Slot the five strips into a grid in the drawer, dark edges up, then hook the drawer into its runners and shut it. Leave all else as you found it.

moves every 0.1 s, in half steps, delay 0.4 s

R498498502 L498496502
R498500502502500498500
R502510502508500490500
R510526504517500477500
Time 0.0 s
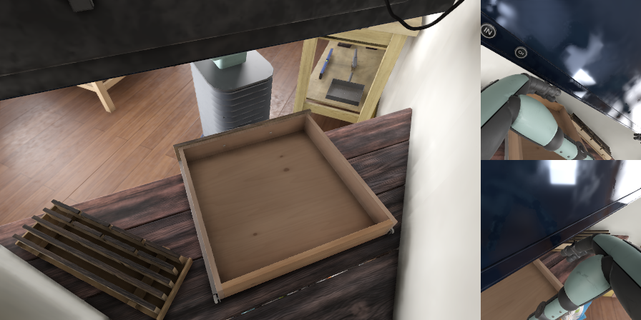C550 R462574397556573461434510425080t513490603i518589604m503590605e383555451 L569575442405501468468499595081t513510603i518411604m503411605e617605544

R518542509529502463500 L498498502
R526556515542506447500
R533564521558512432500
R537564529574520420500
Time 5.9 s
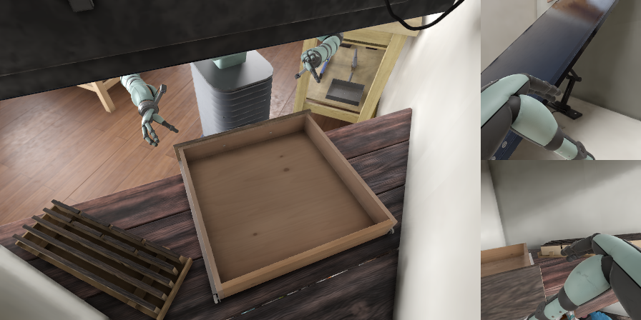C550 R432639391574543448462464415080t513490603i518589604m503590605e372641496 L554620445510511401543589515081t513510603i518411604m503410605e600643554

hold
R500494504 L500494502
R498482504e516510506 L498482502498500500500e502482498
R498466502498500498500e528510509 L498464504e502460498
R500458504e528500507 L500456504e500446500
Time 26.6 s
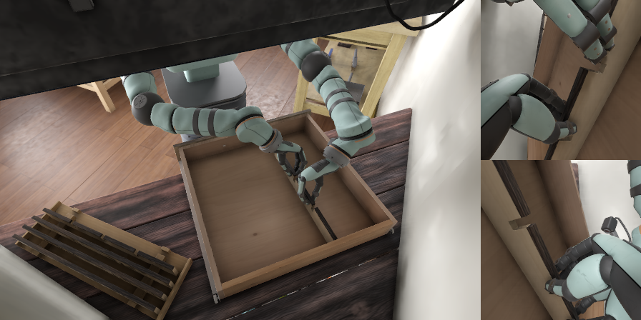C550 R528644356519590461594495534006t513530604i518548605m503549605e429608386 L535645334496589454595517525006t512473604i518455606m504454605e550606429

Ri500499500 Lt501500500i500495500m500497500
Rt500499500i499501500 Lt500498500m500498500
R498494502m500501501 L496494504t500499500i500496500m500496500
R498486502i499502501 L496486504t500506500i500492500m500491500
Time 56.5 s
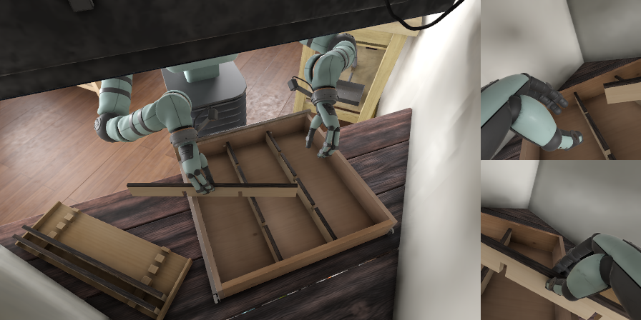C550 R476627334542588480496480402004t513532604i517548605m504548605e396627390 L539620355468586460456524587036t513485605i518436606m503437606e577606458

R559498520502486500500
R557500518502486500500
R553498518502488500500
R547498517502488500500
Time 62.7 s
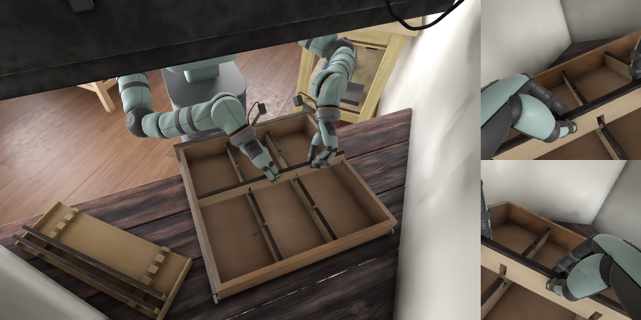C550 R513633346545589500529485405004t512532604i516548605m504548605e419622389 L539633354462589473461511592003t512471605i516456606m504455605e575609456

R498508502 L498508502
R498508502 L498508502
R498506502
Rt503519492m499494497 L498500502
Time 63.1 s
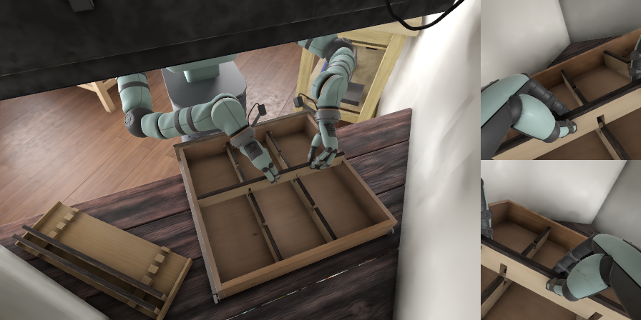C550 R513634346545589500529485405004t512532604i516548605m504548605e418622389 L539634354462588474462511592003t512471605i516456606m504455605e575609456

hold
hold
R498502502502500500500 L498502500502500500500
R498510502m501495498 L498508500
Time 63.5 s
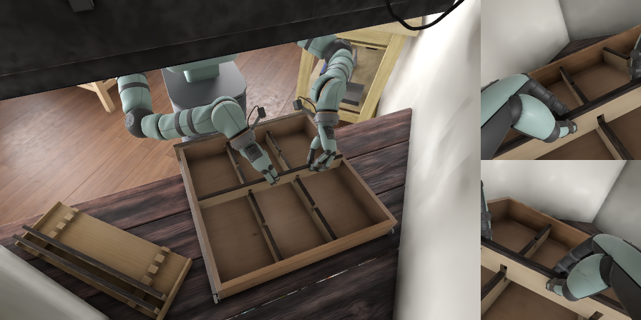C550 R513636346545589500529485405003t512532604i516548605m504548605e418623389 L539636354461588474462511592003t512471605i516456606m504455605e575610457

R498514502502502498500 L498510500502500498500
R498512502 L498510502
R498510502500500500500 L498508502
R498506502 L498506502
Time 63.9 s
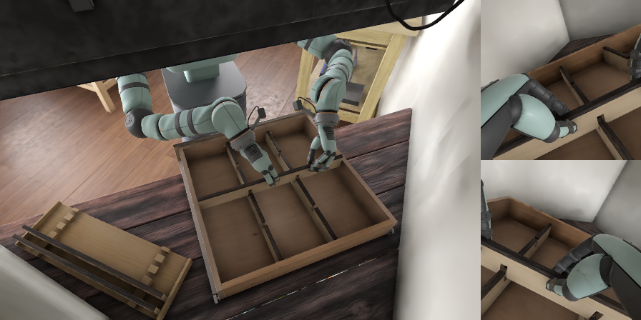C550 R513636346545589500529486405003t513532604i516548605m502548605e418623389 L539637354461589474462510592003t512471605i516456606m504455605e574610456

R498502502
L496498500
hold
L496496502
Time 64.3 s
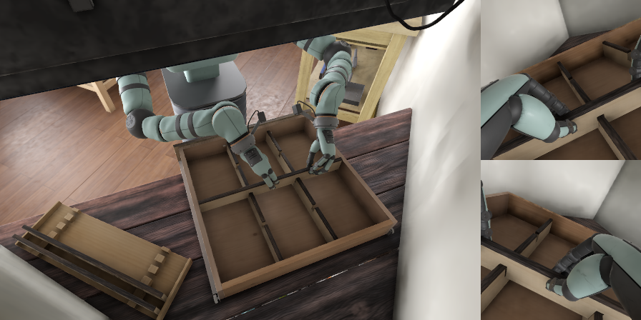C550 R513640346545589501528487405004t513532604i516548605m503548605e418625390 L540640354462589475462510592003t512471605i516456606m504455605e574612456

hold
R498502502 L496502502498500500500
R498508502498500498500 L496508502
R498512502 L498510502
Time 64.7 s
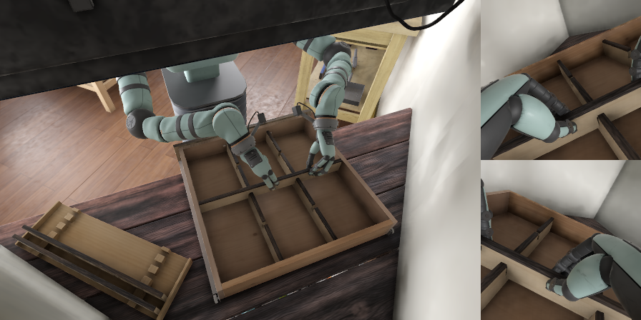C550 R513640346545589501528487405004t513532604i516548605m503548605e418625390 L540641354462589475462510592003t512471605i516456606m504455605e574612456

R498512502 L498510502
R498512500 L496510502
R496512500 L496508500
R496512500 L496508500
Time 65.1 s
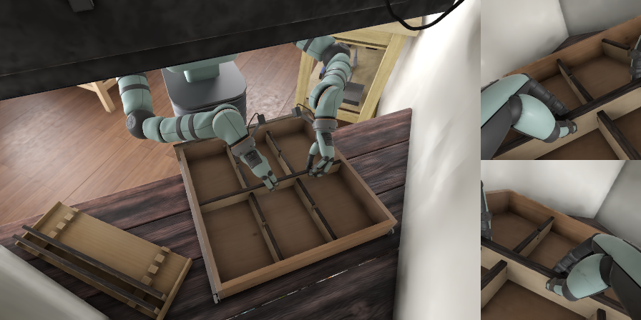C550 R513642346546589500528486405004t513532604i516548605m503548605e418626391 L540642354462589474462510592003t512471605i516456606m504455605e574613457

R498514498t502518493m500494498 L498510498500500498500
R500512498
hold
hold
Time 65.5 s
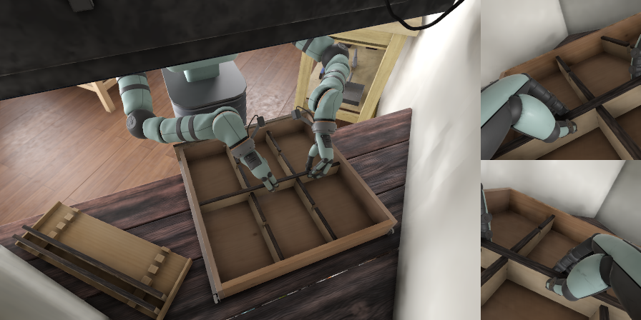C550 R513643346546589500528485405003t513532604i517548605m503548605e417627391 L539644355462589474462511592003t512471605i516456606m504455605e573614457

R500504500
hold
R500504500498500500500 L498504500498500498500
R500506502
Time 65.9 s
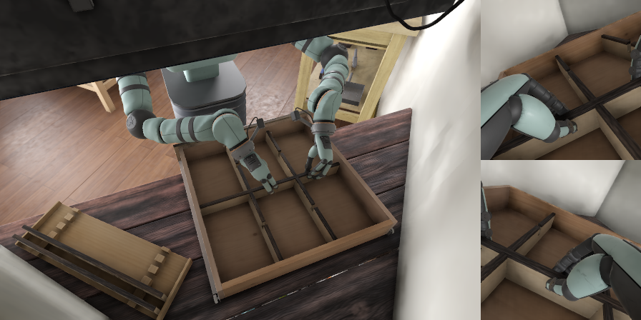C550 R513645346546589500528485405004t513532604i517548605m502548605e417627392 L539645354462589474462511592003t513471605i517456606m504455605e573615457

R500508502498500500500 L500506500498500498500
L500508500
hold
Rt501518493
hold
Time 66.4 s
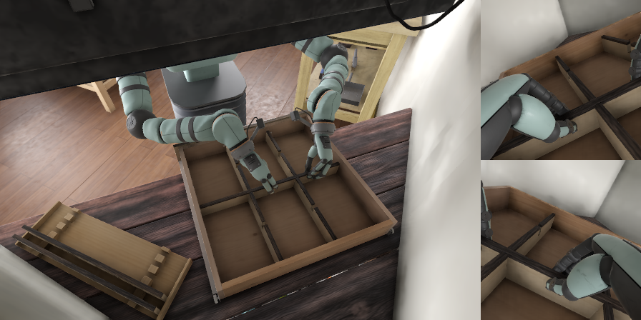C550 R513645346546589499528484405003t513532604i516548605m502548605e417628392 L539645354463589473462512592003t513471605i517456606m504455605e573615457

hold
R500502500500500500500 L500502500
R502498500t501514495i500489496m501496498 L500498500t501484494i500512495m499505497
R502498500t500505499i500496499m500499500 L500498500t500494499i500504499m500502499
Rt501500500i500501500m500501500 Lt500501500i500499500m500499500
Rt500499500i500502500m500502500 Lt500501500
Rt500499500i500502500m500502500 Lt500501500i499498500m501498500
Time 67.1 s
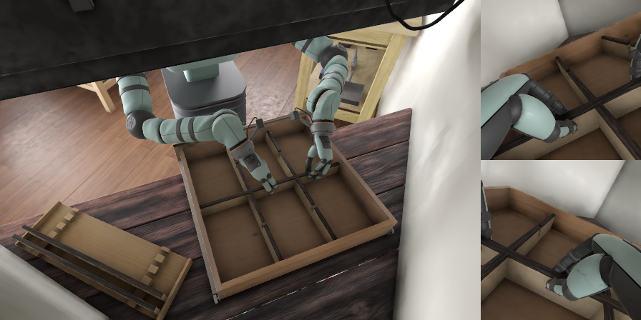C550 R513645346546589498528484405004t513532604i516548605m502548605e417628392 L539645354463589472462513592003t513471605i517456606m504455605e573616458

Rt500498500i500503500m500503500 Lt500502500i499496501m501497500
Rt500498499m500503500 L498496502t500504499i499491500m500494500
L498496502i501488499
Lt500501500i501492499m499496500
R496496502 Lt500498500i502497499
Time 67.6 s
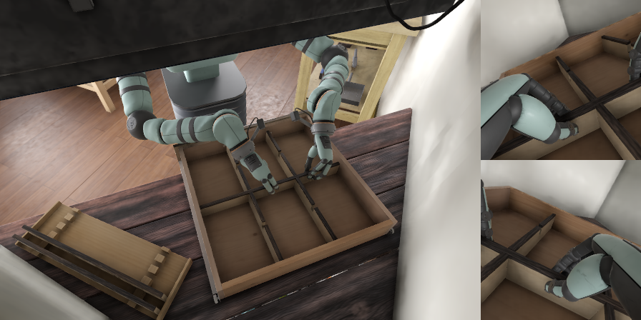C550 R513645346546589498528484405008t512529605i516550605m502550606e417628392 L539645354463589472462513592007t513474605i517455606m504454605e573615458

R496494502i501500500 L498494502t500500501i501498500m499496500
R498486502t500499501m501500500 L498486502t500506500i501493500m500491500
R496472500 L498476502t500509500i500491500m500489500
R490452498500502500500 L498464502
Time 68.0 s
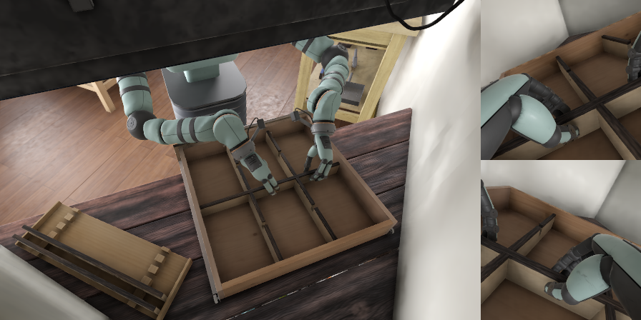C550 R513645346546589498528484405012t512527604i517552605m502553606e417628392 L540645354463589472462513592018t513478604i517446606m504448605e573615458

R476438493500506500500e492476484 L498458500
R445452480496512500500e468488485 L498456500
R415476466494518498500e444506494 L498454498
R401492461496522498500e436514500 L500460492498498500500
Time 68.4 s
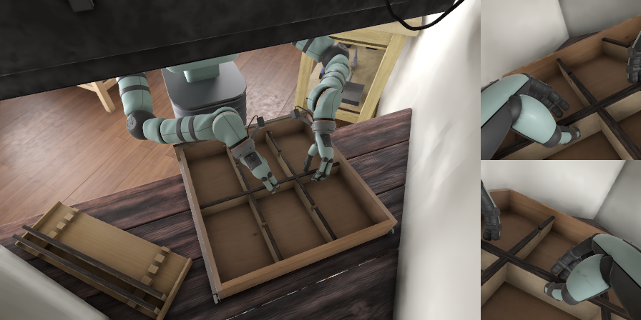C550 R513642346546589498528484405013t512526604i517552605m503553606e417627391 L540643354463589472462513592028t512481605i518440606m504441605e573614458

R399496459496522500500 L502466486
R401498461494522500500 L504474484498498500500
R403496461494522500500 L505478482496498498500
R403496461496522500500 L505484480496498498500
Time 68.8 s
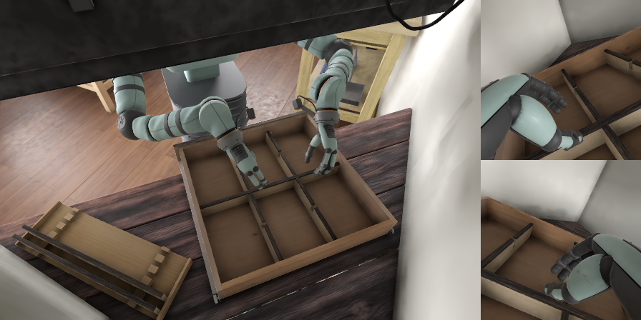C550 R502633341546588492520481404014t512526605i517552605m503553606e410625389 L540634354463589472462513592036t512485605i518436605m504436605e575610456

R401498461496522500500e440498506 L505484478496498498500
R401498461496522500500 L505484478496498498500
R403496461498520500500 L505486480496498500500
R403494461498520500500 L505486480496498500500
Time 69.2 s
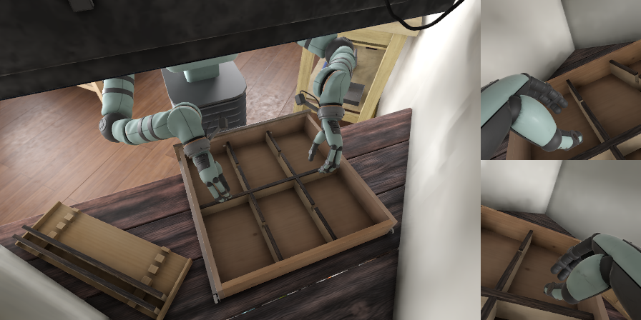C550 R480633331545587481503478403014t512526605i517552605m503553606e396628390 L541628350464588470461515591036t512485605i518436605m504436605e574607453

R403496459498520500500 L507486480496498498500
R403496459500520500500e456486507 L507486480496498498500
R403496461500520500500e458482507 L507486478496498498500
R403498461500520500500e462484507 L505486478496496500500
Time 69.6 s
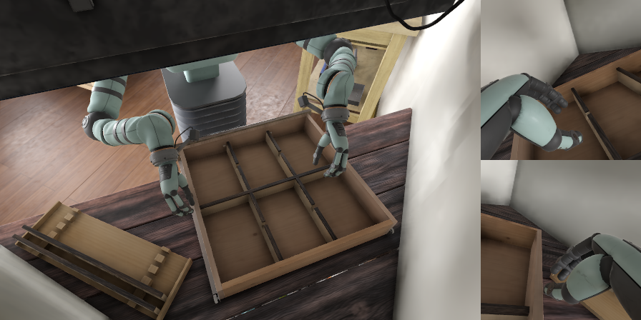C550 R458632322541587472487475404014t512526605i517552605m503553606e383628392 L542626345465588467460517590036t512485605i518436605m504436605e572606450

R403498461500520500500 L505486480496496500500
R403504461502520500500 L507484480496498498500
R407508461502518500500 L507484480496498498500
R415508464502516500500 L507486482496498500500
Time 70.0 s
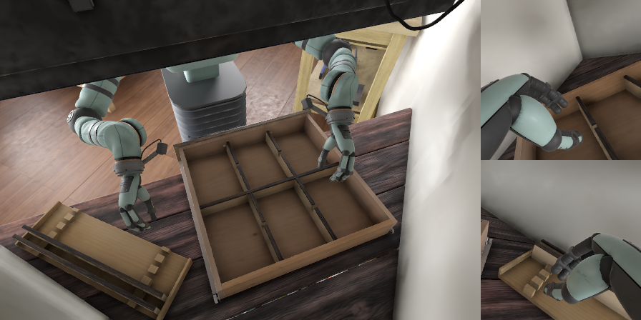C550 R436632312537587466473475407014t512526605i517552605m503553606e372625395 L544623339466587465459520589036t512485605i518436605m504436605e569605446

R427506472502514500500 L506490486496498500500
R449504481500510500500 L502494494
R470502489500506500500
R488498496
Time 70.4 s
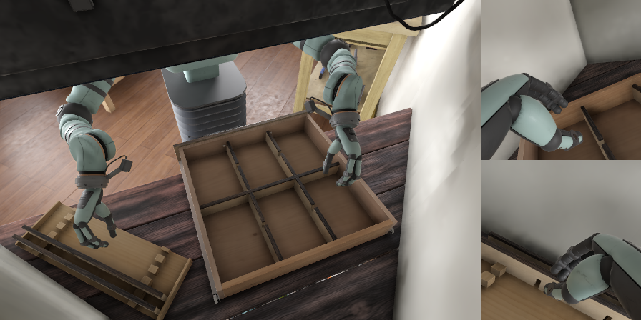C550 R415634303532587463460477411014t512526605i517552605m503553606e365622397 L546621334467586462457523588036t512485605i518436605m504436605e567604443

L502496504
hold
hold
hold
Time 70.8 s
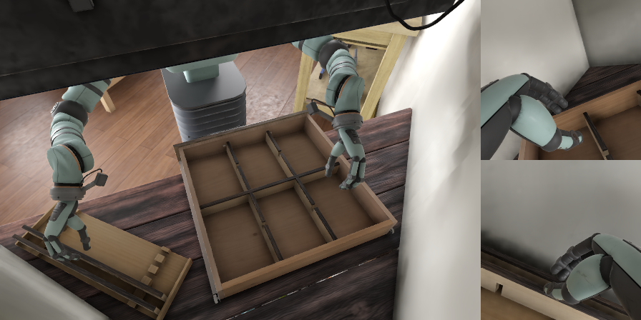C550 R403636298530587461453478414014t512526605i517552605m503553606e363621397 L546620331468586460457524587036t512485605i518436605m504436605e566603441

hold
R502496504
R504496504 L502498504
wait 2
L500496502
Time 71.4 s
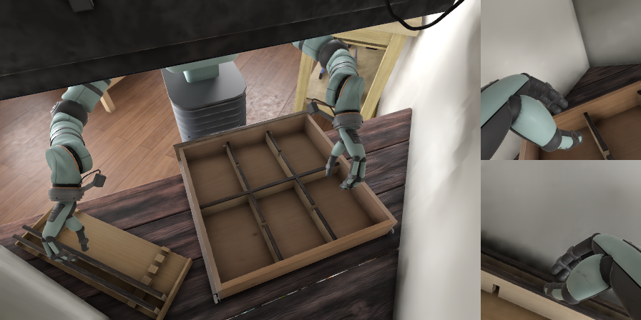C550 R402636297530587461453478415014t512526605i517552605m503553606e363621397 L546619332468586460456524587036t512485605i518436605m504436605e566603441

hold
R500498502
R500502504496502502500
R500508506492504504500
R502512506488506504500e502512506
R502516506490506504500
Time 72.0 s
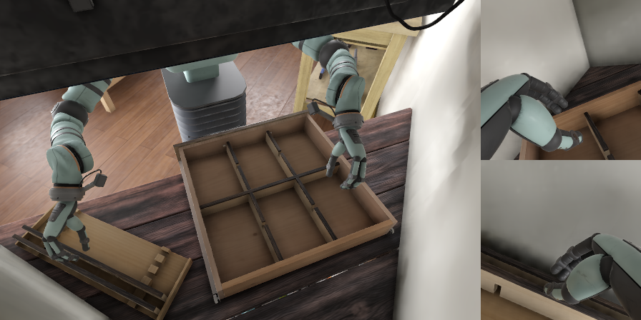C550 R403636297530587461453478415014t512526605i517552605m503553606e363621397 L547619332468586460456524587036t512485605i518436605m504436605e566603441

R500518504492504502500
R500518504494500502500
R502516506496496502500
R502512506498494502500
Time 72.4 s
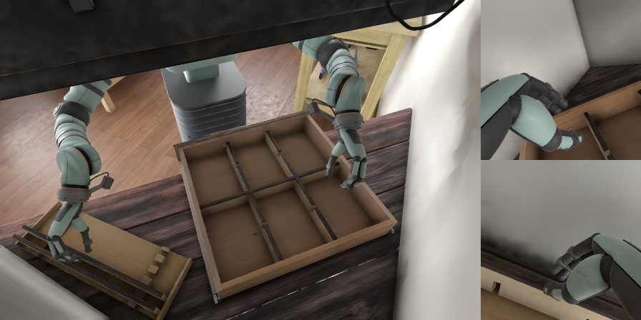C550 R403638298526585455451472418014t512526605i517552605m503553606e363623399 L547619332468586460456524587036t512485605i518436605m504436605e566603441

R502508506498494502500
R500504506498496500500
R500500504498498500500
hold
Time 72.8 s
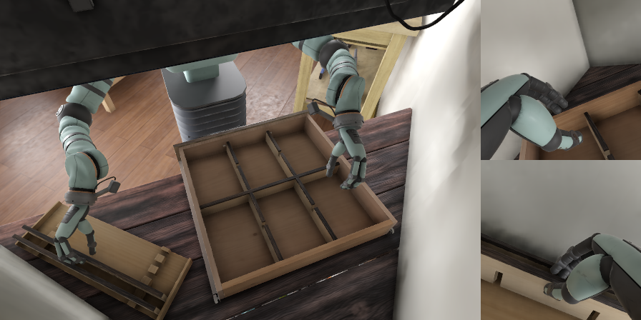C550 R403643298525584452452468418014t512526605i517552605m503553606e362626400 L547619332468586460456524587036t512485605i518436605m504436605e566603441

hold
Rt501506500i500495500m500494500
hold
Rt500506500i500495500m500494500
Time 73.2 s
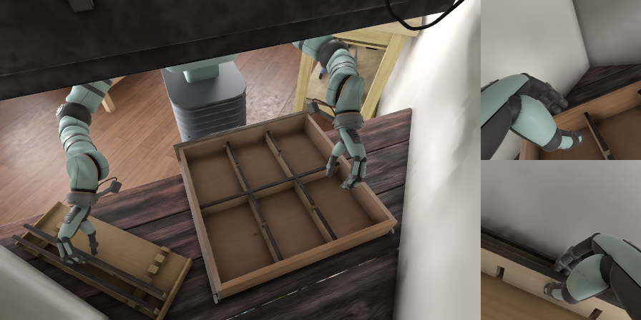C550 R403644299526584452454466418014t512526605i517552605m503553606e361626402 L547619332468586460456524587036t512485605i518436605m504436605e566603441

Rt500501500i500496500m500499500
Rt501509497i500495498m500497498
Rt502517494i499490496m500494497
Rt503522490i499487494m500492496
Rt502521491
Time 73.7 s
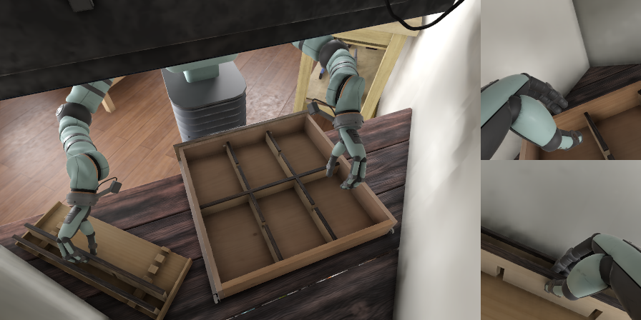C550 R403644299526584452454466418007t513529605i518549606m503549606e361626402 L547619332468586460456524587036t512485605i518436605m504436605e566603441

R500492502t502521491i500487494m501492496
R500484502
R500472502
R500462502
R500452504
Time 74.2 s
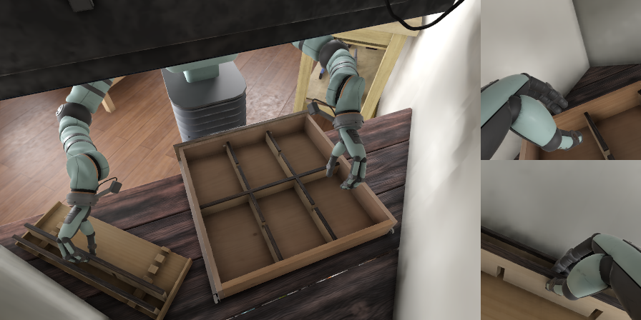C550 R403644299526584452454466418004t513531604i517547605m503548606e361626402 L547620332468586460456524587036t512485605i518436605m504436605e566603441

R500444504
R500450502
R500464502
R500478502
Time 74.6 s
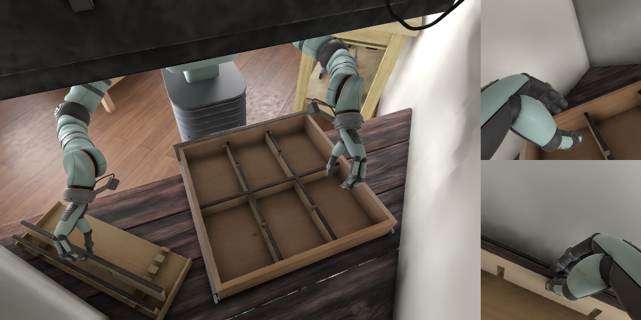C550 R403640299526584452454467418004t513531605i519547605m504548605e361624401 L547619332468586460456524587036t512485605i518436605m504436605e566603441

R500488504
hold
hold
hold
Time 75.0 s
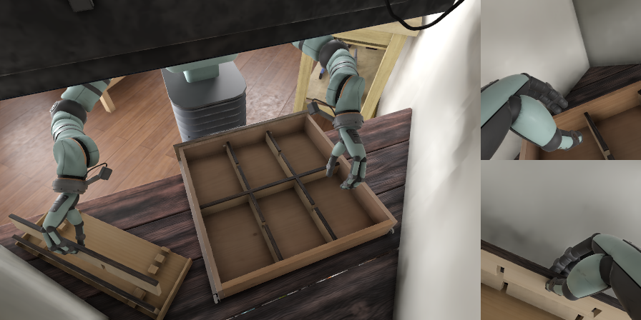C550 R403631299526584452454466418004t513531605i519547605m504548605e361621399 L547619332468586460456524587036t512485605i518436605m504436605e566603441

R502494506502500500500
R506490512506502498500
R511486520510502496500t503521491e504490492
R517484528516502496500
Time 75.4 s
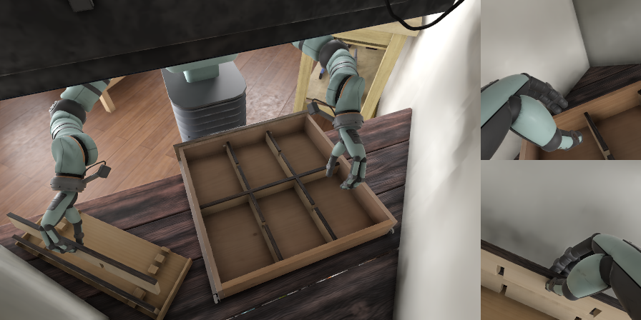C550 R403630299526584452454466418004t513531605i519547605m504548605e361621399 L547619332468586460456524587036t512485605i518436605m504436605e566603441

R537484535518498495500
R561484536518494495500
R583488530514488496500
R597492521506482498500
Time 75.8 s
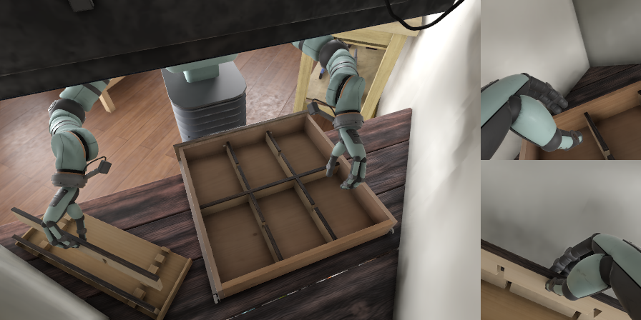C550 R405628302527586456453472416004t513531605i519547605m504548605e361620398 L547619331468586460456524587036t512485605i518436605m504436605e566603441

R599494517502482500500
R599496517502482500500
R598496515500480500500e553498476
R598496515500480498500e555494478
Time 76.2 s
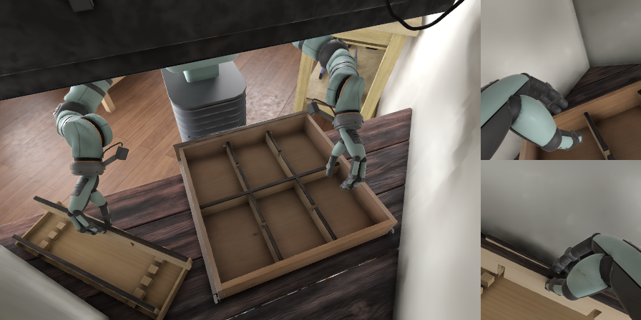C550 R420627308532589468458483411004t513531605i519547605m504548605e366620395 L547620332468586460456524587036t512485605i518436605m504436605e566603441

R600496515502480498500e559496480
R598496515502480500500e564494482
R598496515500482500500e564494484
R599494517500482498500e566490486
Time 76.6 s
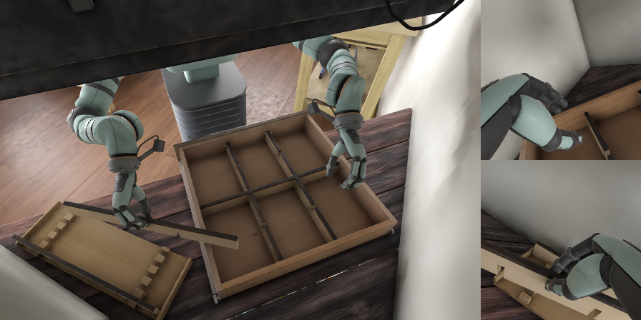C550 R442627311536590474471484406004t513531605i519547605m504548605e378621390 L547620332468586460456524587036t512485605i518436605m504436605e566603441

R599496517500480498500e566488488
R598494515500480500500
R596496515500482500500
R594496515502482498500
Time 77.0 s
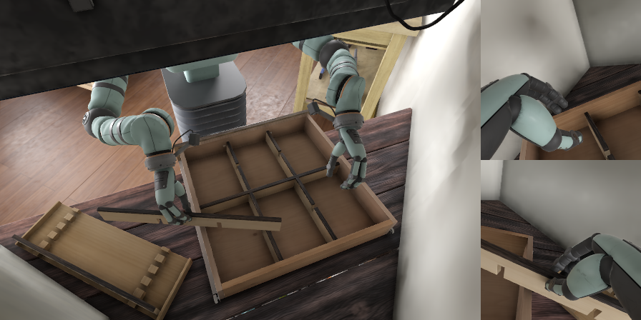C550 R464627314539590480485485402004t513531605i519547605m504548605e391620386 L547620332468586460456524587036t512485605i518436605m504436605e566603441

R584496514502482498500
R574498512500484500500
R566498512500486500500
R560498510502488498500t504522491i497487495
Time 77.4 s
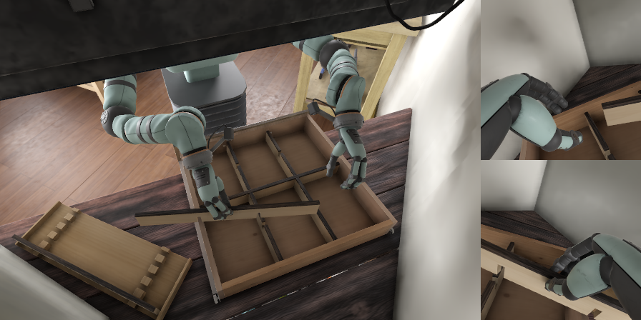C550 R487627317542590487499486401004t513531605i519547605m504548605e406617384 L547620332468586460456524587036t512485605i518436605m504436605e566603441

R558498510502488498500
R558498510502488500500
R554498510502488500500
R548498509502490500500
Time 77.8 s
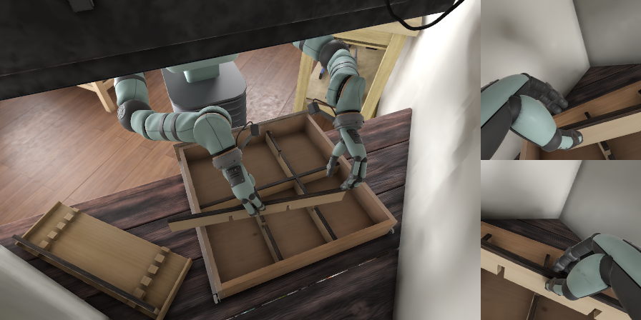C550 R504627320543590493511487401004t513531605i519547605m504548605e419612384 L547620332468586460456524587036t512485605i518436605m504436605e566603441

R532498507500494500500
R518496505500496498500t500521491i501485494m500495498
R506496504500498498500
hold
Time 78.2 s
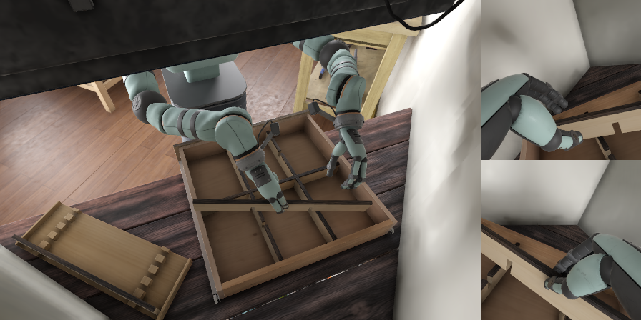C550 R517628322543590499520490403003t515532605i516548606m504546605e430606386 L547620332468586460456524587036t512485605i518436605m504436605e566603441

hold
hold
hold
R494494502t500520491i499485493m501493497
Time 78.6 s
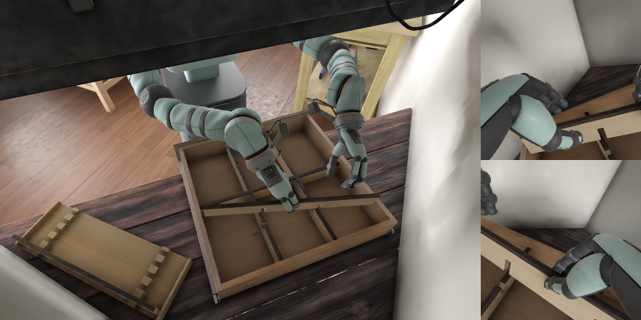C550 R521628322543590500523490403003t515532605i517548606m503547605e436603387 L547620332468586460456524587036t512485605i518436605m504436605e566603441

R492494502
hold
hold
R496496504498496500500 L498498502
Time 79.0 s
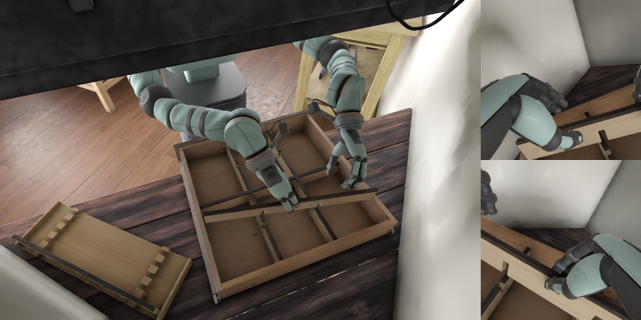C550 R521628322543590500522490403003t515532605i518548606m503547605e436603387 L547620332468586460456524587036t512485605i518436605m504436605e566603441

R496496504498492498500 L498500502
R496494502496490498500 L496502502502502500500
R496494502496488498500 L496506502504502500500
R496496504496488498500 L498514502506504502500
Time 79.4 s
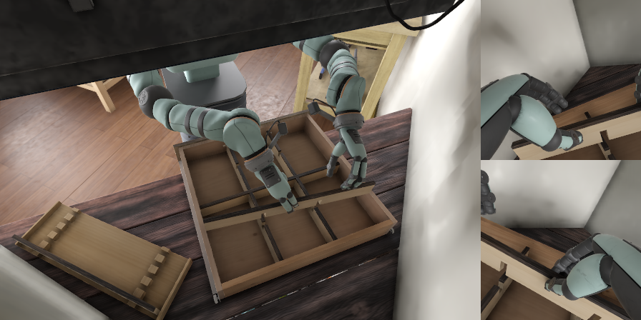C550 R521628322543590500523489403003t514531605i517547605m504547605e435603387 L547620332468586460456524587036t512485605i518436605m504436605e566603441

R496496504498492498500 L500522502510504504500t500496500i500503500m500503500
R496496502500496498500 L500524502510504504500t500493500i500506500m500505500
R496496502 L498520502508506502500
L498512502506504502500t500495500i500506500m500505500
